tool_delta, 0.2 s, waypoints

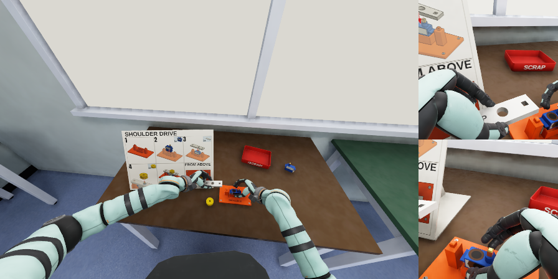R 127 626 328, -66 74 7, 10 0 100, 36, tips 13 15 104, 18 63 105, 3 63 105. L 4 584 341, 74 67 -8, -11 0 -99, 13, tips 14 -21 104, 14 -56 106, 6 -38 53. Base. Camera 676, 0 68 74, 100 0 0

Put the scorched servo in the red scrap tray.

R496500504500501501490t500505500i500495500m500495500 L500500500500500500487t501480494i503520492m500500500 B501501500
